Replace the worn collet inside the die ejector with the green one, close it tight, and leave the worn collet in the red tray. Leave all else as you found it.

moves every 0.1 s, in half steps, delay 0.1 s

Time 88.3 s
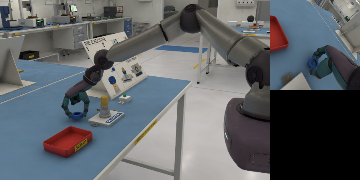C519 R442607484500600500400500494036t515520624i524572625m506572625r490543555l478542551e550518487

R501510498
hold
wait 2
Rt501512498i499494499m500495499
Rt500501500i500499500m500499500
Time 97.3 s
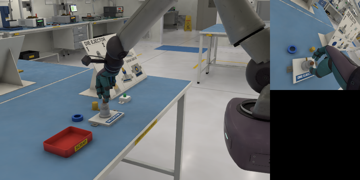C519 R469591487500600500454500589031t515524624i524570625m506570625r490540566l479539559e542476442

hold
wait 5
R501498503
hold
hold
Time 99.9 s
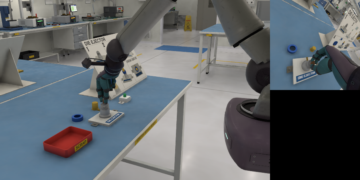C519 R469592488500600500454500589005t516536624i524557625m507556625r490540563l479539557e542476442

R502478501i499494498m499494498r500500497l501500497
R503464499r500500497l500500498
R501454496r500500497l500500498e527484500
R494460481500498500500e522486497
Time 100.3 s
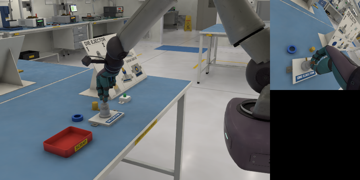C519 R469588488500600500454500589004t515536624i524557625m506554625r490540560l479539554e545474442

R483474463500494500500t501511496i498494498m500496498r500501497l500501498e509492490
R466488428500486500500e494496481
R453496399500480500500e483500474
R442498374500472500500t501510497r499501499l500501499e478500470
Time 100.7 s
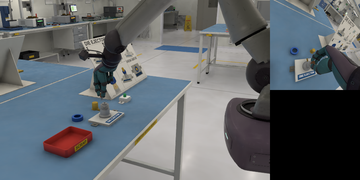C519 R465584478500600500449500586004t515536624i524557625m506554625r490541557l479540552e545473439

R437498362500466500500e476504469
R435502357500464500500e472508470
R435506357500464500500t500510497r500501499l500501499e466514470
R440524367500468500500e454522473
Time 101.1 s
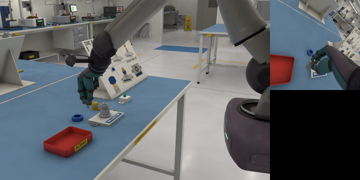C519 R455584458500600500435500576004t516536624i524557625m506554625r490542557l478541552e541474434

R447542384500474500500e445530474
R459546411499482502500r500501499
R472538436499488502500t500511496i498493497
R484522463499492502500
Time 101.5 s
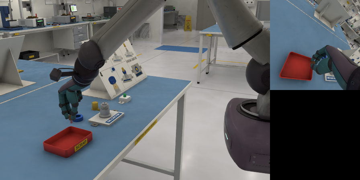C519 R446591439500600500425500566004t515536624i524557625m506554625r490543556l478542551e533478430

hold
Rt501512496
Rm500495498
Ri498492498
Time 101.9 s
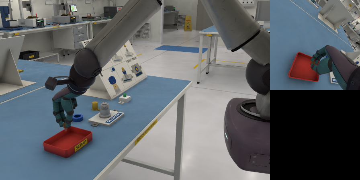C519 R445592437500600500424500564004t515536624i524557625m506554625r490543556l478542551e531479429

hold
R506504502t501513496i498492497m500495497
R512516502i499491496
R514532502t501514495
